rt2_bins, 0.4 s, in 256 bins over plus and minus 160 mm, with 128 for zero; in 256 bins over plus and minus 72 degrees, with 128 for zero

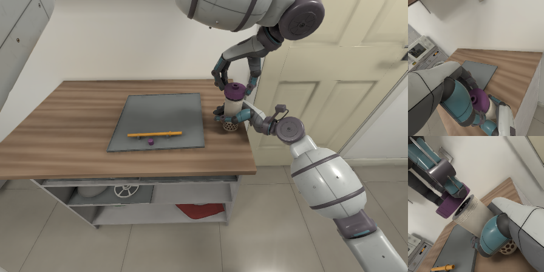R 735 158 57, -34 92 -20, 94 34 -4, 0, tips 21 43 150, 29 67 151, 6 57 148. L 755 110 176, 1 1 -100, -17 -98 -1, 61, tips 21 -17 153, 30 -98 155, 6 -99 154. Camera 230 28 485, 65 24 -72, 34 -94 0

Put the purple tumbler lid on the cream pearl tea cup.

0 128 128 128 128 128 128 255 128 128 128 128 128 128 128 128 128 129 127 121 127 129 128 156 128 128 128 128 128 128 128 128 128
